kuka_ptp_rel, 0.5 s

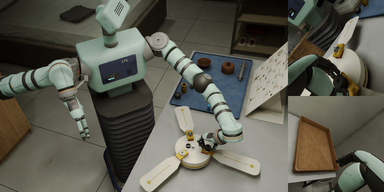R joints 103 83 -61 114 121 -105 89, 470 -240 1231, 0 0 -100, 100 0 0, 81, tips 13 -10 103, 18 89 104, 3 90 105. L joints 70 34 -44 39 150 -148 -69, 535 249 902, 0 0 -100, 84 54 0, 34, tips 12 -16 105, 18 -63 105, 3 -62 105. Torso joints 266. Base. Camera 1167 -215 1938, -71 21 -67, 37 92 -10

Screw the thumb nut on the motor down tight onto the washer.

R: PTP_REL {A1 0.06, A2 0.03, A3 0.00, A4 0.09, A5 0.05, A6 -0.04, A7 0.09}
L: PTP_REL {A1 -9.41, A2 7.94, A3 6.99, A4 16.67, A5 -10.94, A6 24.87, A7 13.80}
L: GRIP(35.6)
